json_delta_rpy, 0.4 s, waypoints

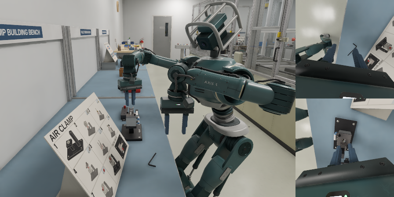R 481 6 178, 0 -1 -100, 98 17 0, 21. L 382 358 180, 1 0 -100, 98 -21 1, 50. Base. Camera 661 1001 517, -25 -92 -30, -97 26 0

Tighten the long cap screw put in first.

{"right": {"position": {"x": -7.8, "y": 11.9, "z": 0.0}, "rotation": {"roll": 0.1, "pitch": 0.0, "yaw": 49.2}}, "left": {"position": {"x": -0.1, "y": -0.3, "z": 0.0}}}
